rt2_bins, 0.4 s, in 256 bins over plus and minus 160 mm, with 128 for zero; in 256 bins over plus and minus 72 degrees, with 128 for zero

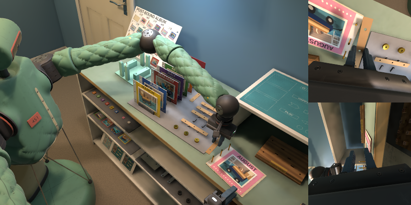R 1025 -159 854, 65 76 0, 13 -11 -99, 25. L 954 44 895, 0 -1 -100, -86 50 0, 19. Base. Camera 822 -704 1758, -14 73 -67, 98 20 1

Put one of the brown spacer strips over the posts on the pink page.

0 128 128 128 128 128 128 198 157 105 122 129 128 113 255 128 128 128
